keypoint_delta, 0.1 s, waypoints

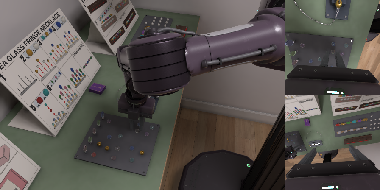R 9 363 981, 0 100 0, 35 0 94, 110. L -15 688 581, 0 100 0, 97 0 -26, 21. Camera 724, 0 68 73, 100 -1 0

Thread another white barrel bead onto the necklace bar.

R500500500 L500504501500500499500501500
